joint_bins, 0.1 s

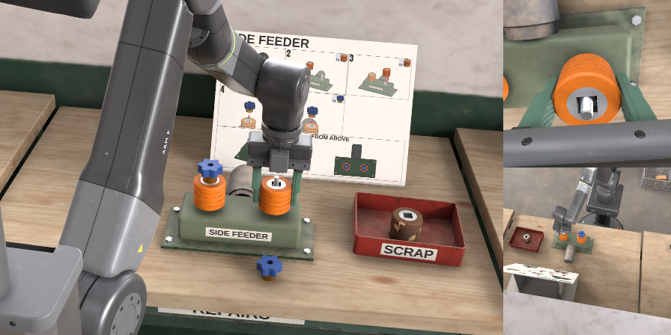R joints 16 39 87 0 55 -20, 517 -202 95, 0 0 -100, 7 -100 0, 57. Torso joints 443. Base. Camera -588 -251 833, 85 7 -52, 12 -99 6

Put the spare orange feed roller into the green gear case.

128 128 128 128 128 128 172 128 128 128 128
